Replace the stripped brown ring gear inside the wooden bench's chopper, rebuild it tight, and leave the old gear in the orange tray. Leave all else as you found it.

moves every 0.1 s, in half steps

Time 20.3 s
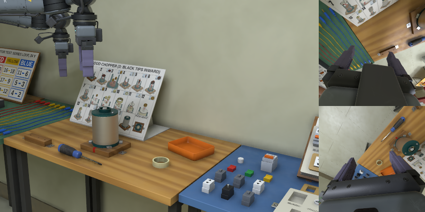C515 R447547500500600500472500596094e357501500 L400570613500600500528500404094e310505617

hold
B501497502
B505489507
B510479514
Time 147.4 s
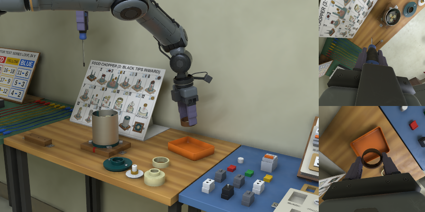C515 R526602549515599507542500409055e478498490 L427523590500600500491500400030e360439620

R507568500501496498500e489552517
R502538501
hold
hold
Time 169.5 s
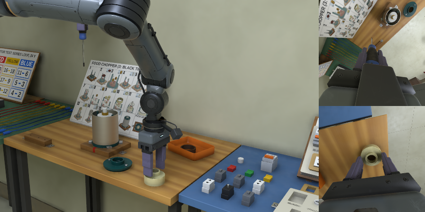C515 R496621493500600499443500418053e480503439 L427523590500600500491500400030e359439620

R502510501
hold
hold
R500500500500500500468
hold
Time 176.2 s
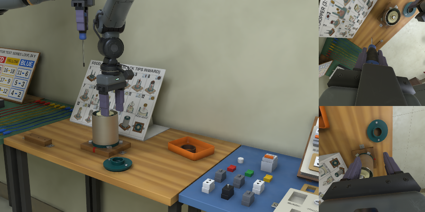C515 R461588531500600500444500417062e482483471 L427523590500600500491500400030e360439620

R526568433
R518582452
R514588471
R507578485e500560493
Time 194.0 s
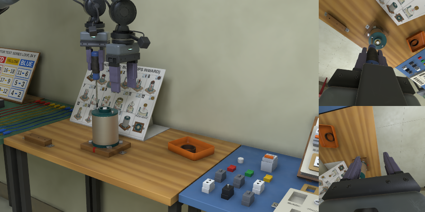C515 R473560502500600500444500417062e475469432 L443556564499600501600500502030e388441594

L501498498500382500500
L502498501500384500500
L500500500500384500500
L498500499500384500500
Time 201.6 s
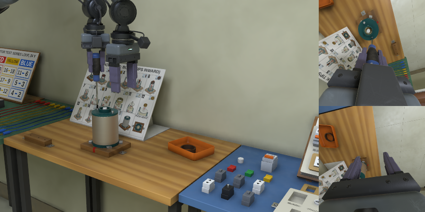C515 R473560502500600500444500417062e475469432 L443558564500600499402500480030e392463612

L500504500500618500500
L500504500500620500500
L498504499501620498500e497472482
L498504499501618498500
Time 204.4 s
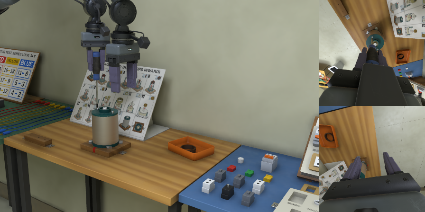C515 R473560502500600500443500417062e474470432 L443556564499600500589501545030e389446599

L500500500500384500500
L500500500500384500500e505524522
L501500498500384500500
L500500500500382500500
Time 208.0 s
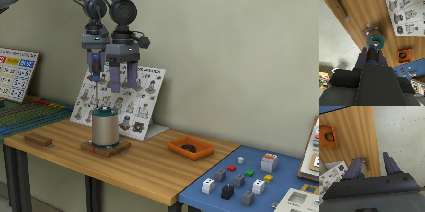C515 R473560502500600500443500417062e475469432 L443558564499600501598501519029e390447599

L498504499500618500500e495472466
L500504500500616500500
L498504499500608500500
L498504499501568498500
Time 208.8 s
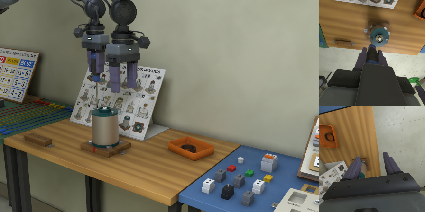C515 R473560502500600500444500417062e475469432 L443558564500600500578500437029e389441592

L500496500500476500500
L500490500500448500500
L500490500500418500500
L500496500500394500500e504518524
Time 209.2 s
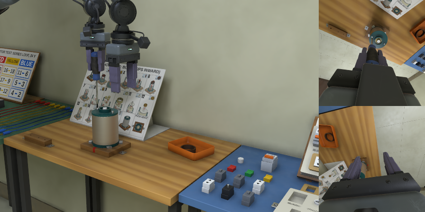C515 R473560502500600500444500417062e475469432 L443557564500600501598500481030e388442595

L500500500500386500500
L498500499502384501500
L500500500500384500500
L500500500500384500500
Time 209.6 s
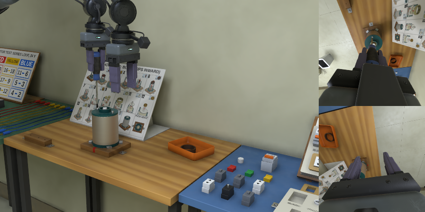C515 R473560502500600500443500417062e475469432 L443557564499600500577501564030e390448601

L500498500500382500500e503524521
L501500498500384500500
L501500498500384500500
L500500500500384500500
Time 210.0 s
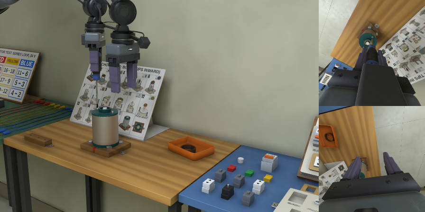C515 R473560502500600500443500417062e475469432 L443556564499600499497501600030e390455606

L500500500500384500500e504526517
L500500500502384501500
L500500500502384501500
L500500500500384500500e502526515
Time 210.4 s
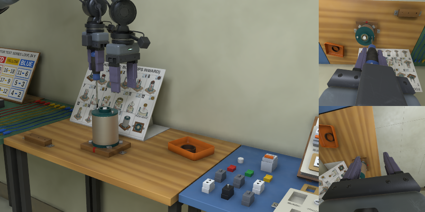C515 R473560502500600500443500417062e475469432 L443557564500600500420500561030e391461610

L500500500500382500500e501522513
L500500500500382500500e498502503
L500500500500384500500
L500498500500384500500e498494499
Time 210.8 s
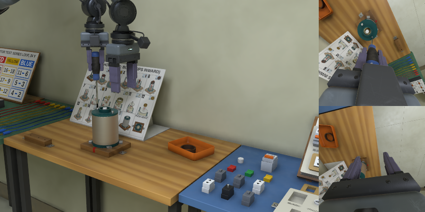C515 R473560502500600500444500417062e475470432 L443556564501600500401500486030e391464612

L502500501500384500500e500496500
L502500501500388500500
L500508500500406500500
L500512500500440500500
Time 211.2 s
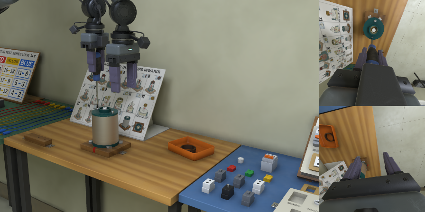C515 R473560502500600500443500417062e475469432 L443558564501600500447501415030e392466613

L500510500500514500500
L500506500500582500500
L500504500500612500500
L498504499501618498500
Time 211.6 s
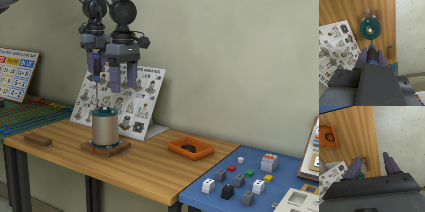C515 R473560502500600500444500417062e475469432 L443558564500600499409500459029e392465612

L498504499501620498500e496472488
L498504499500620500500
L500504500500618500500e496472483
L498504499500618500500
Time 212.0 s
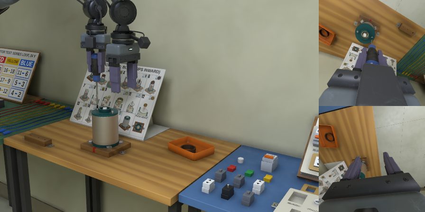C515 R473560502500600500443500417062e475469432 L443558564499600499411500546029e391459609

L498504499500618500500
L498504499500620500500e497470479
L498504499498620499500
L498504499498618499500e496468476
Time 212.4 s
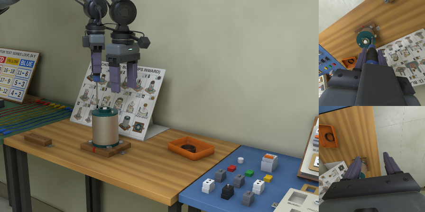C515 R473560502500600500444500417062e475470432 L443558564499600499470500595029e391453605

L498504499500618500500
L498504499501618498500
L498504499501618498500
L500504500500618500500e496472469
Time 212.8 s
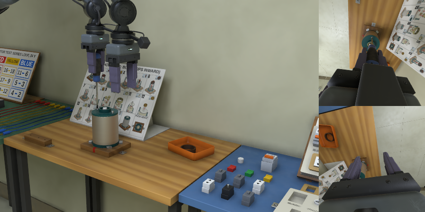C515 R473560502500600500443500417062e475469432 L443558564499600500565500576029e390447599

L500504500500618500500
L498504499500618500500
L498504499500618500500e497474465
L500504500500618500500
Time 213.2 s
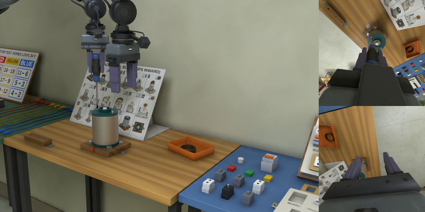C515 R473560502500600500444500417062e475469432 L443558564499600501600501497029e389441592

L498504499500618500500e498488480
L498504499501610498500
L500504500500568500500
L500504500500524500500
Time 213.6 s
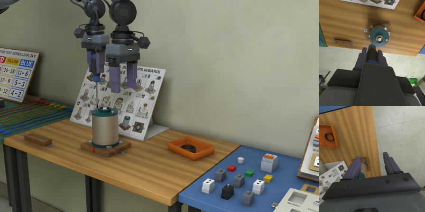C515 R473560502500600500443500417062e475469432 L443558564500600501579501438029e388438587

hold
hold
L500496500500476500500e500508519
L500490500500448500500e499518539
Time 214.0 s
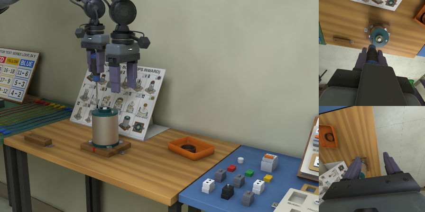C515 R473560502500600500443500417062e475469432 L443558564500600501586501448030e388439589

L499490502500420500500e501524543
L499496502500396500500e503526535
L501500498500386500500
L501500498500384500500
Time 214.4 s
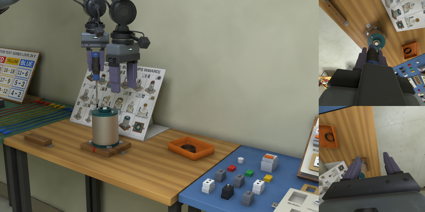C515 R473560502500600500443500417062e475469432 L443557564499600501599500514030e389444597

L500500500500384500500
L500500500500384500500
L500500500500384500500e505524522
L500500500500382500500
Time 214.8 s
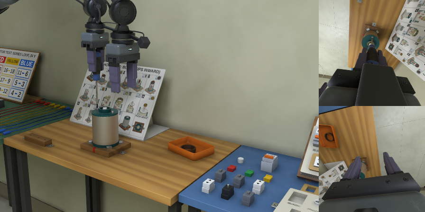C515 R473560502500600500443500417062e475469432 L443557564499600500541500591030e390451603

L500500500500384500500
L500500500502384501500
L500500500502382501500e504526517
L500500500500384500500
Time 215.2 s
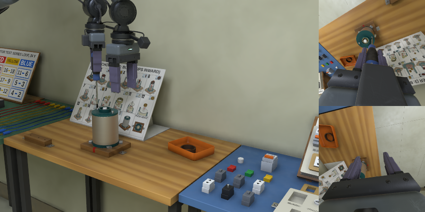C515 R473560502500600500443500417062e475469432 L443557564499600500454500589030e391457608

L500498500500384500500e500514512
L501500498500384500500
L501500498500384500500e502520511
L500500500500382500500
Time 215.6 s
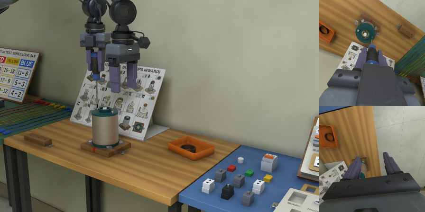C515 R473560502500600500444500417062e475469432 L443557564500600499402500520030e391462611

L500500500500384500500e500514507
L500500500500384500500e498496499
L500498500500384500500e499494497
L500500500500388500500
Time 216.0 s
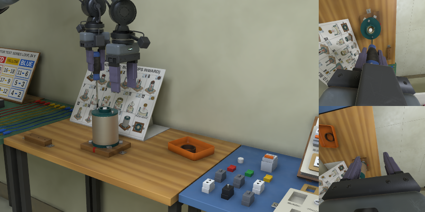C515 R473560502500600500444500417062e475469432 L443557564501600500423501436030e391463612

L500508500499406502500
L500512500499438502500
L500510500500508500500
L500506500500574500500
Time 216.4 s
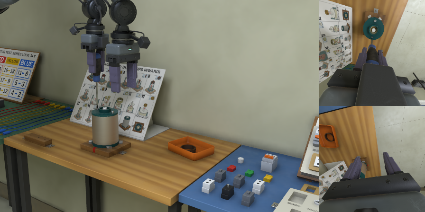C515 R473560502500600500443500417062e475469432 L443558564500600500437500423029e392467613

L500504500500602500500
L498504499499606497500
L498504499499606497500e496478491
L500504500500608500500
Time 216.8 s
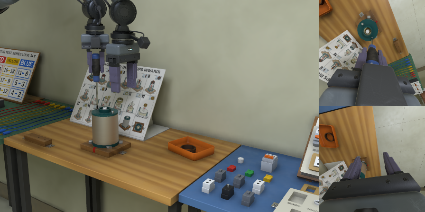C515 R473560502500600500444500417062e475469432 L443558564500600499400500491029e391463611

L501504498500608500500
L498504499501608498500e498476485
L498504499499608497500
L498504499500608500500e497472482
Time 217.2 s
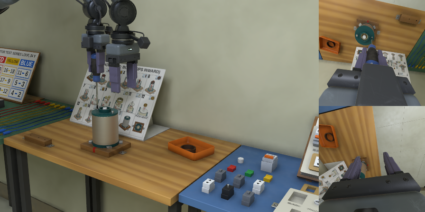C515 R473560502500600500444500417062e475469432 L443558564499600499425500566029e391458608

L499504497500608500500
L498504499500606500500
L498504499498606499500e496472476
L498504499498608499500
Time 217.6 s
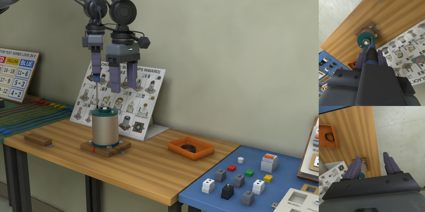C515 R473560502500600500444500417062e475469432 L443558564499600499496501600029e390451603

L498504499500608500500
L498504499500608500500
L498502499500606500500
L498502499500604500500e498474470
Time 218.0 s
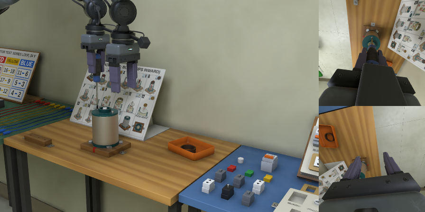C515 R473560502500600500444500417062e475469432 L443558564499600501570500572029e390446598

L500502500500592500500
L500502500500578500500
L498502499500562500500
L498502499500548500500
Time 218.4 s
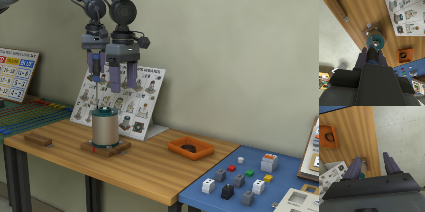C515 R473560502500600500443500417062e475469432 L443558564499600501597500524029e389442593

L500502500500528500500
hold
hold
L497500501500486500500
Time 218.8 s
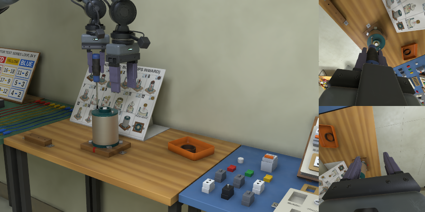C515 R473560502500600500443500417062e475469432 L443558564499600501598501518029e389441592

L497498501500472500500e497500505
L500494500500468500500
L500490500499462502500
L500492500499432502500
